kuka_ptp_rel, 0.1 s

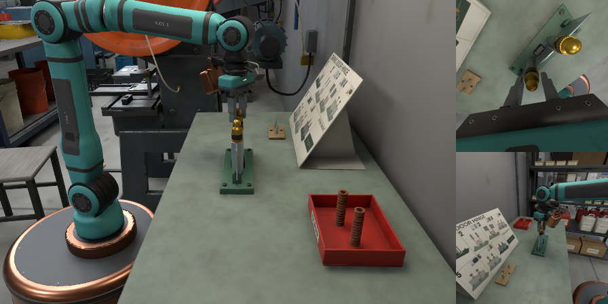R joints 15 -4 102 0 82 -160, 594 -143 159, 0 0 -100, -58 -82 0, 36. Camera 609 -1116 498, -4 91 -42, 100 4 -2

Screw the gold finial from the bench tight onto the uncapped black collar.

PTP_REL {A1 0.03, A2 -0.03, A3 0.05, A4 0.05, A5 -0.04, A6 -0.19}
